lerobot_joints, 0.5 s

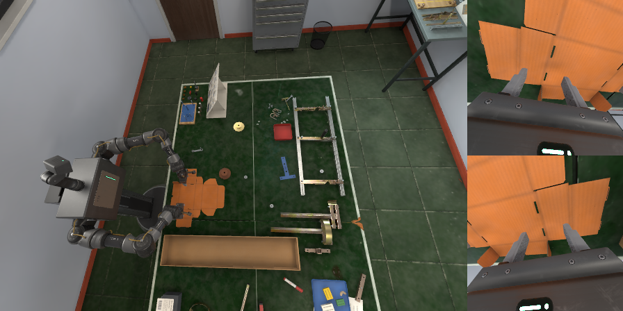R joints 89 13 -119 89 -55 8 -12, 499 -93 64, -12 13 -98, -3 -99 -13, 70. L joints 85 21 -111 89 -63 5 -24, 506 146 64, -12 -13 -98, -2 -99 14, 69. Torso joints 756. Base. Camera 1055 -253 1584, -10 37 -93, 99 0 -10
{"right_j1.pos": 88.9, "right_j2.pos": 12.8, "right_j3.pos": -118.8, "right_j4.pos": 88.9, "right_j5.pos": -55.1, "right_j6.pos": 8.0, "right_j7.pos": -12.4, "right_grip.pos": 64, "left_j1.pos": 85.1, "left_j2.pos": 21.2, "left_j3.pos": -111.1, "left_j4.pos": 89.2, "left_j5.pos": -62.6, "left_j6.pos": 5.0, "left_j7.pos": -23.8, "left_grip.pos": 63, "t1.pos": 755.7, "forward.pos": 0.0, "left.pos": 0.0, "turn_left.pos": 0.0}

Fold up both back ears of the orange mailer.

{"right_j1.pos": 88.2, "right_j2.pos": 7.3, "right_j3.pos": -124.4, "right_j4.pos": 71.0, "right_j5.pos": -53.7, "right_j6.pos": 10.0, "right_j7.pos": -26.8, "right_grip.pos": 64, "left_j1.pos": 85.5, "left_j2.pos": 14.3, "left_j3.pos": -117.2, "left_j4.pos": 70.3, "left_j5.pos": -59.1, "left_j6.pos": 6.7, "left_j7.pos": -38.5, "left_grip.pos": 63, "t1.pos": 756.0, "forward.pos": 0.0, "left.pos": 0.0, "turn_left.pos": 0.0}
